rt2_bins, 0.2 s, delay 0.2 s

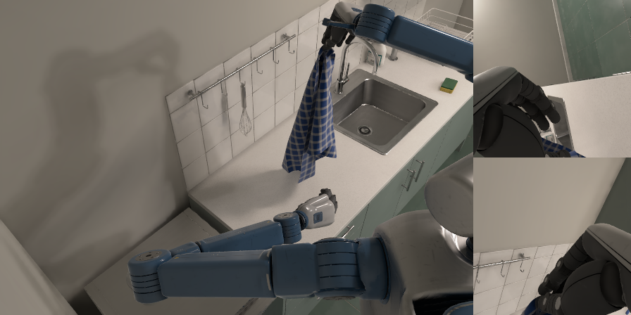R 805 180 735, 38 27 -88, 92 -14 36, 0, tips 21 53 178, 30 71 178, 6 69 177, -18 70 173, -39 73 155. L 552 221 207, 83 5 -56, -5 100 1, 45, tips 22 -33 176, 30 -100 178, 6 -100 178, -18 -100 173, -39 -103 155. Camera -367 419 1425, 70 5 -72, 1 -100 -6

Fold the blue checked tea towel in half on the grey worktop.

0 128 128 128 128 128 128 255 128 128 128 128 128 128 128 128 128 128 128 128 128 128 128 128 128 128 128 128 128 171 128 128 128 128 128 128 128 128 128 128 128 128 128 128 128
